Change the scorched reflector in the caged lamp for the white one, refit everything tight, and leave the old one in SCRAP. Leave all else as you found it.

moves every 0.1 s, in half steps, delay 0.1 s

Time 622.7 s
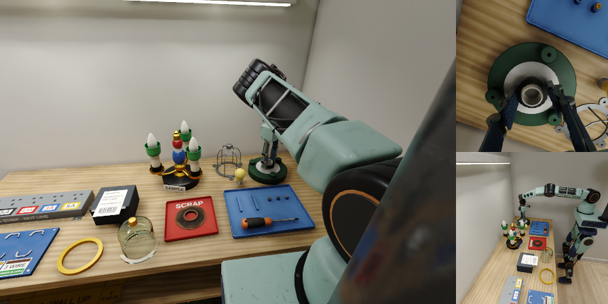C531 R547630451500600500424500435054e517530374

R500500500500546500500
R500500500500528500500
hold
R500500500500506500492
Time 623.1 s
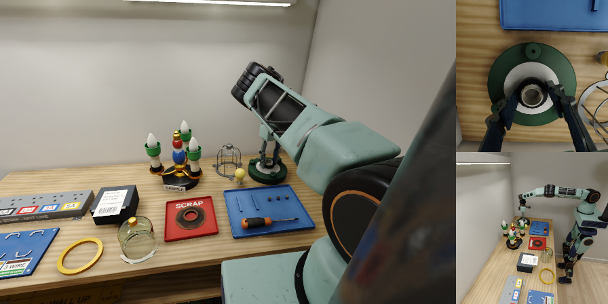C531 R547630451500600500410500456055e516530374

hold
hold
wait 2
R500500500500502500515
hold
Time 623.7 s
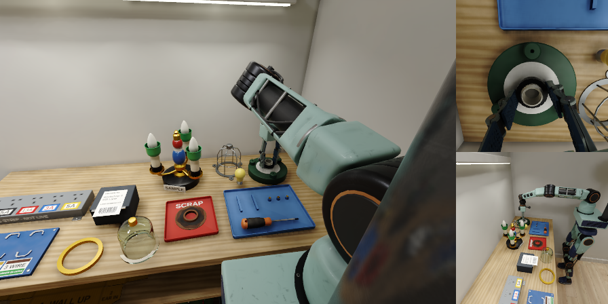C531 R547630451500600500410500457055e516530374

hold
hold
hold
hold
R500494500
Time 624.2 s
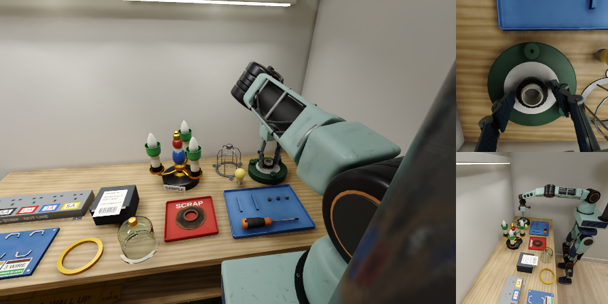C531 R547630451500600500409500458070e516530374

R500482500
R499468498500498500492
R496460495500492500500
R490462493500476500500
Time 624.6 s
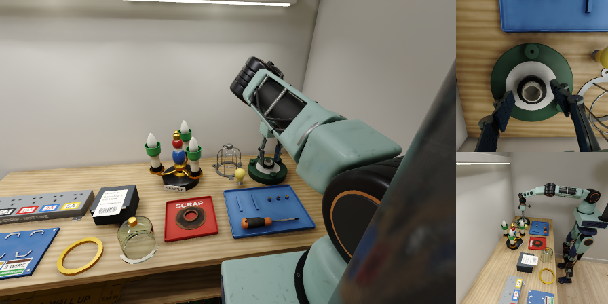C531 R546625451500600500410500456068e516527373

R482478490500456500500
R475490485499440498500e475482487
R471492480499428498500e472480486
R469490479500422500500e475472485
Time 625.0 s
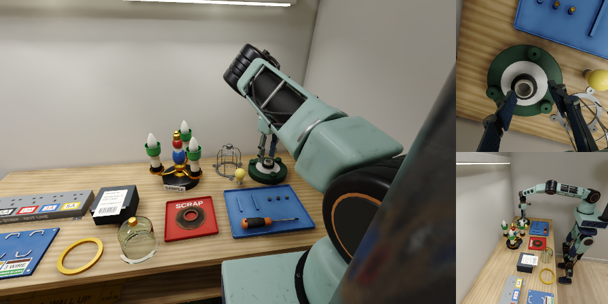C531 R541620447500600500437500422062e510520370

R469492481500420500500e480472485
R469492481500420500500e480474485
R469490481499420498500
R467492480499420498500
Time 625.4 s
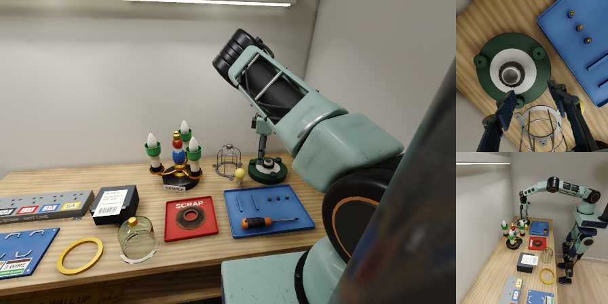C531 R536618443500600501485501401062e507515367

R469492479500420500500
R470492478498420501500
R469490481498420501500
R469492481500422500500e489476485
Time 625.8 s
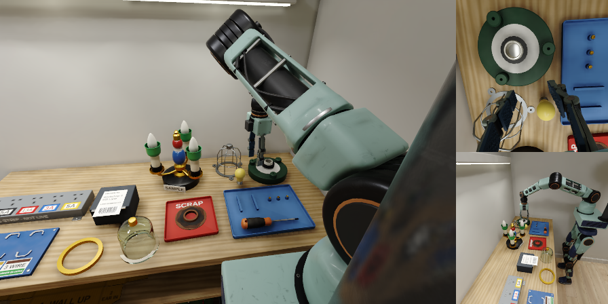C531 R529616439500600500545500411062e504508364

R469494479499422498500
R469498479499420498500
R469500481500420500500
R471504480498420501500
